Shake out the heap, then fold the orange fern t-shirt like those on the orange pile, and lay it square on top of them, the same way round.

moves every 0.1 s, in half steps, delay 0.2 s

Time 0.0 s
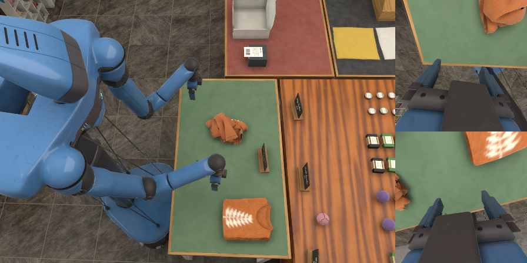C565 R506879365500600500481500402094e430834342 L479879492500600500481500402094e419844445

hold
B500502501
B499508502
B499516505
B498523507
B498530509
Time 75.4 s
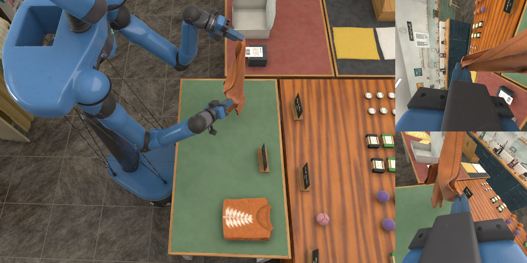C565 R524814436565538566573443462002e423842400 L536765481589540477462592510004e466819498

R504452473474512483500 L495508516499498498500
R505452475472512484500 L495508516499498498500
R505452477472510484500 L495508516
R506448479474510485500 L495508516499500498500
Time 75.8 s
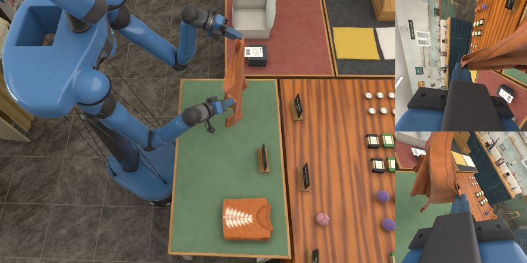C565 R525804430575542551562428470002e428840401 L535766484590538478463592510004e463821500

R506448481474510485500 L494508515499498496500
R507450483474510485500 L494508515
R505450484477510487500 L494508515
R506452485479510488500 L496506512499500498500
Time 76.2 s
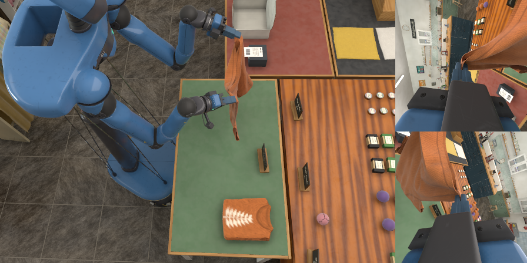C565 R526793425583542536551416482002e436837402 L533769488591536479465593508004e461824502

R506454487479508488500 L496508512499498498500
R505454490479508488500 L496508512499498498500
R506458492482508489500 L497506509
R506460494484506489500 L497506509499500498500
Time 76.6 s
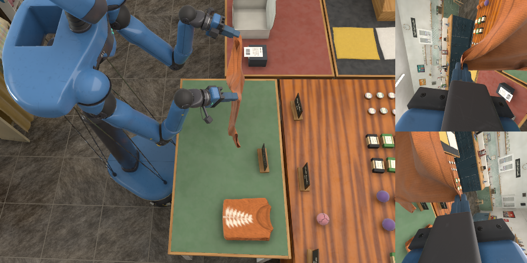C565 R527782422589539523542409493002e444833405 L533771491591535480465593508004e458826504

R504464494484506490500 L497506509
R503470497487506492500 L496504508
R502480499
R500492500497500499500
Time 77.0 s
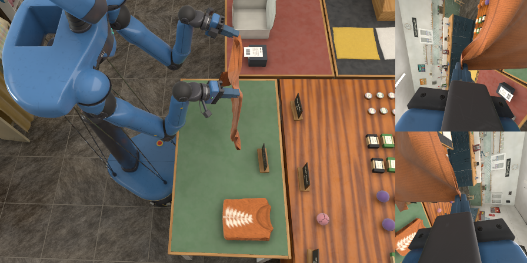C565 R529774421593535514535406503002e449830408 L532772493592534479466594507004e456828506

hold
R499500498
hold
hold
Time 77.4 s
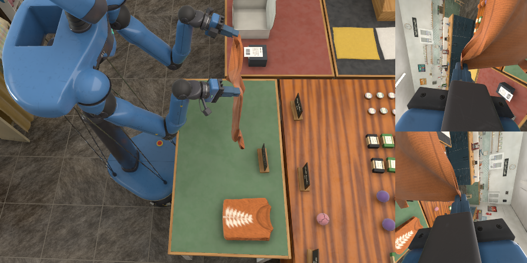C565 R529772421593534513534406505002e451828409 L532772493592534479466594507004e455829506

hold
hold
hold
hold
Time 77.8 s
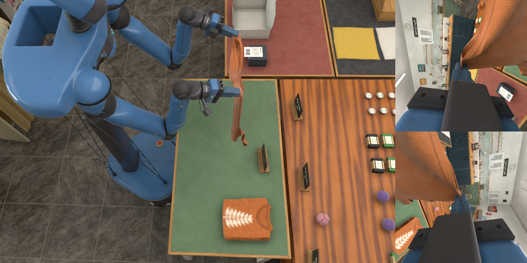C565 R529772421593534513534406505002e451829409 L532772493592534479466594507004e455829506

hold
hold
hold
hold
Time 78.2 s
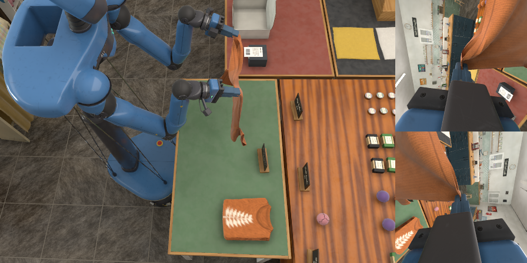C565 R529772420593534513534406505002e451829409 L532772493592534479466594507004e455829506

hold
hold
hold
hold
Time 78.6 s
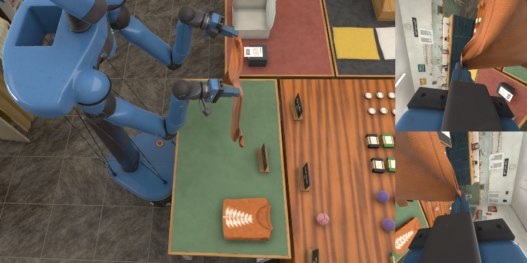C565 R529772421593534513534406505002e451829409 L532772493592534479466594507004e455829506

hold
hold
hold
hold
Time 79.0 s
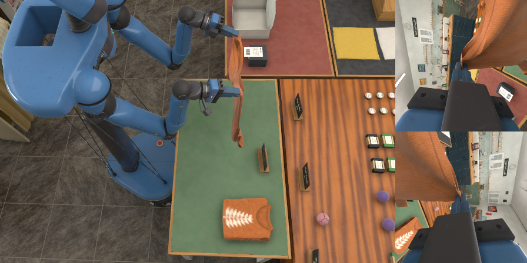C565 R529772420593534513534406505002e451829409 L532772493592534479466594507004e455829506

hold
hold
hold
hold
